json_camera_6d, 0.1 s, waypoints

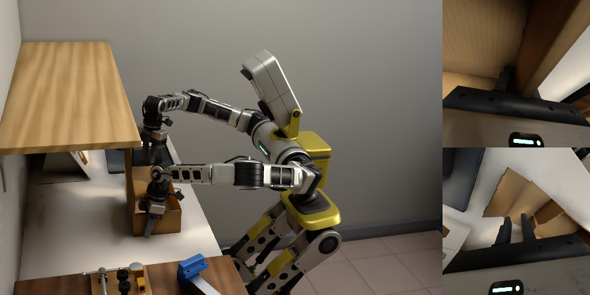R -271 43 1882, -15 94 32, 89 27 -37, 21. L -243 271 1641, -29 92 28, 28 36 -89, 28. Base. Camera 1779, 7 -90 -43
{"right": {"position": [-0.271, 0.043, 1.882], "rotation": [0.435, -0.226, 0.872, 0.888, 0.269, -0.373], "gripper": 0.021}, "left": {"position": [-0.243, 0.271, 1.641], "rotation": [0.918, 0.177, 0.355, 0.276, 0.357, -0.892], "gripper": 0.028}, "base": [0.000, 0.000, 0.000]}

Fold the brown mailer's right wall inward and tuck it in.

{"right": {"position": [-0.293, 0.028, 1.917], "rotation": [0.678, -0.086, 0.730, 0.709, 0.343, -0.617], "gripper": 0.009}, "left": {"position": [-0.246, 0.290, 1.646], "rotation": [0.914, 0.182, 0.363, 0.281, 0.362, -0.889], "gripper": 0.028}, "base": [0.000, 0.000, 0.000]}
